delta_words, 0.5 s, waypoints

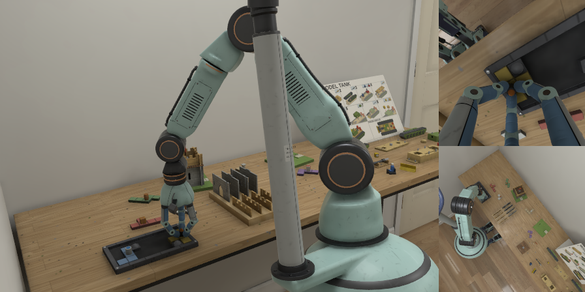R -135 573 1009, 2 100 1, -86 1 51, 10, tips 0 -14 147, 11 6 147, -11 6 146. Base. Camera 607, -2 31 95, 100 5 0

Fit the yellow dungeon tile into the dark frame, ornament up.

R down 2 close 10t500504499i489497494m511496494 B500500500
